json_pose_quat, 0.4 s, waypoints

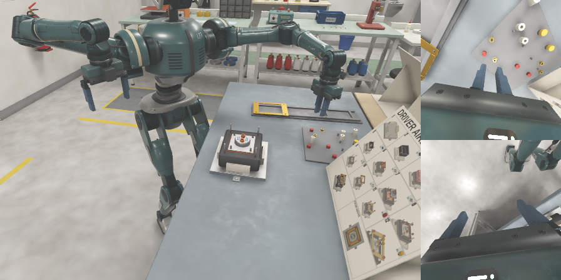R 250 -379 235, 0 0 -100, -18 98 0, 110. L 575 324 115, 0 -2 -100, 96 -27 1, 22. Base. Camera 1060 -592 604, -66 50 -56, 60 80 1
{"right": {"position": [0.250, -0.379, 0.235], "rotation": [0.002, 0.091, -0.996, 0.000], "gripper": 0.110}, "left": {"position": [0.575, 0.324, 0.115], "rotation": [0.008, 0.797, 0.604, -0.003], "gripper": 0.022}, "base": [0.000, 0.000, 0.000]}

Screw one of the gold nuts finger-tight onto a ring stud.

{"left": {"position": [0.583, 0.369, 0.078], "rotation": [0.006, 0.773, 0.635, -0.004]}}
